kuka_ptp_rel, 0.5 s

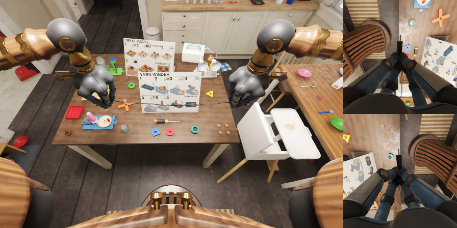R joints 68 97 -87 136 96 -87 -67, 481 -270 437, 0 0 -100, -71 71 0, 0, tips 0 -10 182, 8 -1 183, -1 10 183, -10 0 184. L joints 67 89 -83 136 -86 95 114, 482 271 439, 0 0 -100, 70 71 0, 0, tips 0 9 183, 12 -2 184, -1 -6 182, -12 2 182. Torso joints 586. Base. Head 0 57. Camera 107 0 937, 54 0 -84, 0 -100 0

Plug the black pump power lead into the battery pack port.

R: PTP_REL {A1 0.08, A2 0.00, A3 0.02, A4 0.01, A5 0.02, A6 -0.02, A7 -0.07}
L: PTP_REL {A1 0.48, A2 0.01, A3 0.06, A4 -0.07, A5 0.05, A6 0.04, A7 -0.54}
